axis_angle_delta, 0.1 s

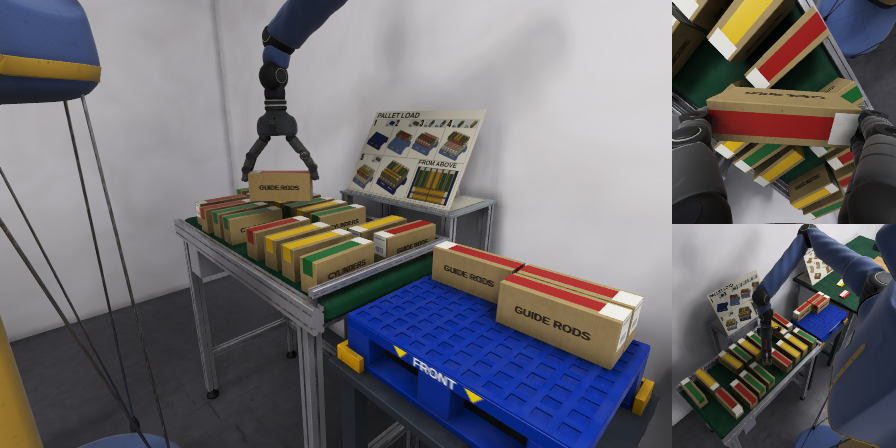R 546 -305 199, 0 1 -100, -35 94 0, 152, tips 0 -99 172, 15 98 173, -15 98 173. Base. Camera -343 -879 372, 87 39 -30, 41 -91 -2

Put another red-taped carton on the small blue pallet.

position: -2.0 -5.5 0.1; rotation: -0.07 -0.02 -1.00 5.5; thumb: 0.0 3.2 1.0; index: 0.0 -2.6 0.9; middle: 0.0 -2.6 0.9
base: 0.0 0.0 0.0
